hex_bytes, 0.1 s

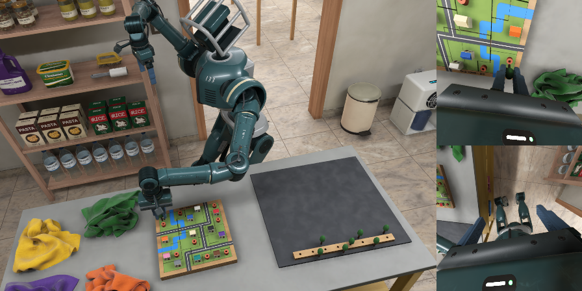R -339 685 1160, 0 100 0, -51 0 86, 110. L -287 999 697, 0 100 0, -99 0 -14, 17. Base. Camera 1090, -5 69 72, 100 8 0

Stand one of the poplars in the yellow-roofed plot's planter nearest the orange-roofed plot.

8008008008008008000007FC7FD80D800800800FF9800800800
